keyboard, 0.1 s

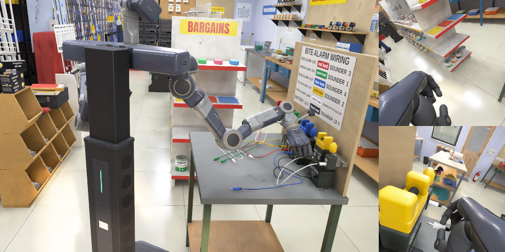R 523 542 1180, 34 93 -17, -4 -16 -99, 0, tips 17 35 106, 20 55 108, 6 45 63, -10 43 56, -22 42 51. L -427 478 1737, 24 97 -8, -29 -1 -96, 8, tips 18 -31 106, 18 -64 108, 6 -43 74, -10 -40 66, -21 -39 60. Base. Camera 661, 2 33 94, 100 -5 0

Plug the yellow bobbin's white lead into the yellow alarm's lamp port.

R> d1 k1 x1
